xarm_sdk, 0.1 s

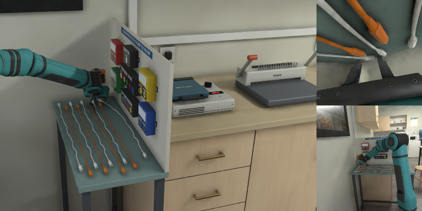R 827 150 20, 61 46 -64, -60 80 0, 42. Base. Camera -421 -1255 797, 71 58 -40, 65 -76 3
arm.set_servo_cartesian([826.6, 149.6, 19.6, -179.7, 49.9, -142.8])
arm.set_gripper_position(322)
base.move(0.0, 0.0, 0.0)

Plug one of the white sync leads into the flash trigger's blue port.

arm.set_servo_cartesian([826.6, 149.2, 15.2, -179.8, 50.0, -142.9])
base.move(-0.1, -0.1, 0.0)
